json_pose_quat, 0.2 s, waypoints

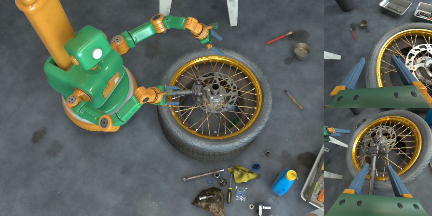R 449 75 373, 32 58 -75, 50 -77 -39, 56. L 495 431 333, 56 31 -76, 51 -86 2, 80. Camera 836 -517 1822, -26 32 -91, 86 51 -6
{"right": {"position": [0.449, 0.075, 0.373], "rotation": [0.267, -0.912, -0.203, -0.235], "gripper": 0.056}, "left": {"position": [0.495, 0.431, 0.333], "rotation": [0.081, -0.905, -0.251, -0.333], "gripper": 0.080}}

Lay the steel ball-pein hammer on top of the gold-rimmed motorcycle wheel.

{"done": true}
